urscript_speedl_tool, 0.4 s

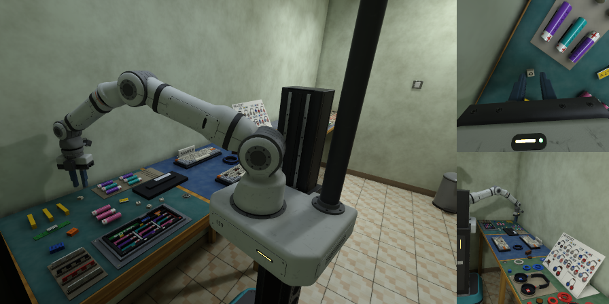R -573 460 794, 1 100 -1, 100 -1 4, 25. Base. Camera 523, 1 36 93, 100 -3 0

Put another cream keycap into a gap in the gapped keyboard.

speedl(in_tool([-0.004, -0.011, 0.035, 0.00, 0.00, -0.02]), a=5)
rq_move(197)
set_base([0.000, 0.000, 0.000])
